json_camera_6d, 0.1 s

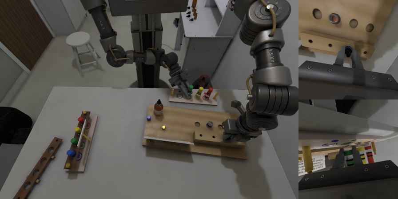R 215 -35 768, 51 86 6, 80 -51 31, 23. L 336 158 591, 2 54 84, 99 10 -9, 20. Base. Camera 666, -1 -54 -84
{"right": {"position": [0.215, -0.035, 0.768], "rotation": [-0.298, 0.110, 0.948, 0.804, -0.507, 0.311], "gripper": 0.023}, "left": {"position": [0.336, 0.158, 0.591], "rotation": [0.134, -0.834, 0.535, 0.991, 0.103, -0.087], "gripper": 0.020}, "base": [0.000, 0.000, 0.000]}

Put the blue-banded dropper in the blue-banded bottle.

{"right": {"position": [0.215, -0.033, 0.770], "rotation": [-0.303, 0.105, 0.947, 0.803, -0.506, 0.313], "gripper": 0.001}, "left": {"position": [0.337, 0.159, 0.591], "rotation": [0.134, -0.834, 0.535, 0.991, 0.104, -0.087], "gripper": 0.000}, "base": [0.000, 0.000, 0.000]}
